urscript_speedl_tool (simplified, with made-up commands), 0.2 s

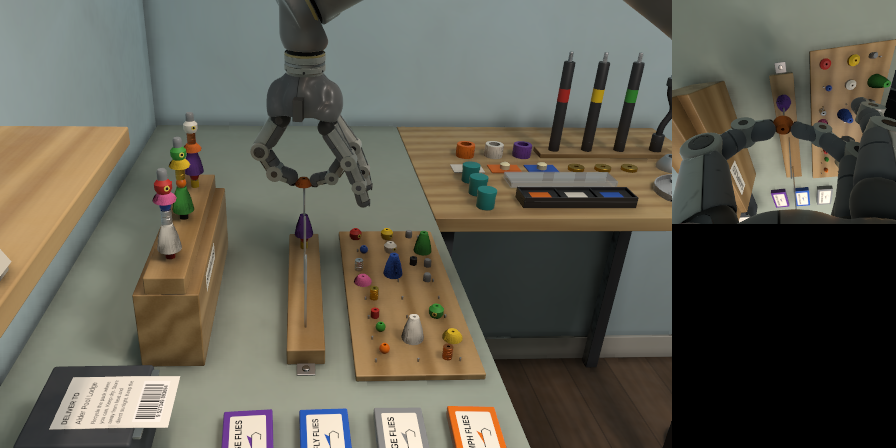R -40 407 937, 0 100 1, 99 0 -12, 18, tips 0 -23 158, 30 95 176, 0 19 160, -30 96 176. Camera 538, 1 45 89, 100 -2 0

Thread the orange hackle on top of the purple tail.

speedl(in_tool([0.000, 0.000, 0.061, 0.00, 0.00, 0.00]), a=5)
rq_move(249)
set_thumb([0.000, 0.000, 0.000])
set_index([0.000, 0.000, 0.000])
set_middle([0.000, 0.000, 0.000])
set_ring([0.000, 0.000, 0.000])
